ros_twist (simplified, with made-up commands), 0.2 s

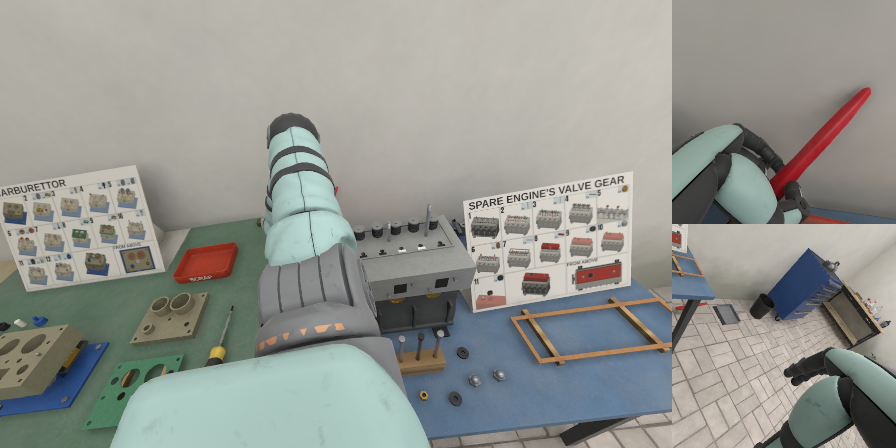R 456 -326 1073, 0 0 -100, 98 21 0, 81, tips 13 -10 103, 18 89 104, 3 90 105. L 97 743 843, 84 5 -54, 20 -95 22, 4, tips 18 -28 89, 15 -50 91, 5 -38 52. Base. Head 80 39. Camera 80 85 1364, 5 77 -64, 97 -18 -14

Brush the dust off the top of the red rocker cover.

right_twist: {linear: {x: 0.000, y: 0.002, z: 0.000}, angular: {x: 0.00, y: 0.00, z: 0.00}}
right_gripper: {position: 0.081}
right_thumb: {thumb_x: 0.000, thumb_y: 0.000, thumb_z: 0.000}
right_index: {index_x: 0.000, index_y: 0.000, index_z: 0.000}
right_middle: {middle_x: 0.000, middle_y: 0.000, middle_z: 0.000}
left_twist: {linear: {x: 0.031, y: -0.007, z: -0.127}, angular: {x: -0.01, y: 0.01, z: -0.03}}
left_gripper: {position: 0.000}
left_thumb: {thumb_x: -0.006, thumb_y: 0.001, thumb_z: 0.000}
left_index: {index_x: 0.000, index_y: 0.000, index_z: 0.000}
left_middle: {middle_x: 0.000, middle_y: 0.000, middle_z: 0.000}
cmd_vel: {linear: {x: 0.000, y: 0.000}, angular: {z: 0.00}}
head: {pan: 0.00, tilt: 0.00}
